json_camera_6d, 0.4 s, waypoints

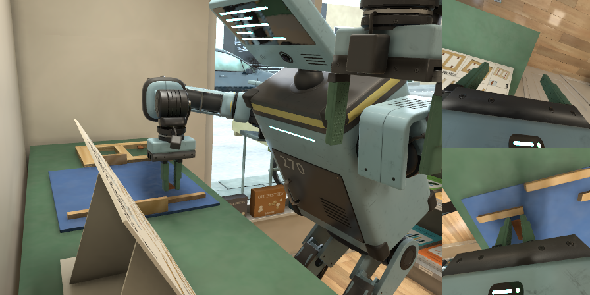R -128 96 950, -4 97 25, -89 8 -45, 19. L 167 -1 399, -4 97 25, 49 24 -84, 110. Base. Camera 388, 4 -97 -25
{"right": {"position": [-0.128, 0.096, 0.950], "rotation": [0.459, 0.240, -0.855, -0.887, 0.079, -0.454], "gripper": 0.019}, "left": {"position": [0.167, -0.001, 0.399], "rotation": [0.868, -0.094, 0.487, 0.494, 0.239, -0.836], "gripper": 0.110}, "base": [0.000, 0.000, 0.000]}

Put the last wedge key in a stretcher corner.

{"right": {"position": [-0.229, 0.048, 1.073], "rotation": [0.452, 0.238, -0.860, -0.891, 0.079, -0.446], "gripper": 0.018}, "left": {"position": [0.166, -0.002, 0.399], "rotation": [0.868, -0.094, 0.487, 0.495, 0.238, -0.836], "gripper": 0.110}, "base": [0.000, 0.000, 0.000]}
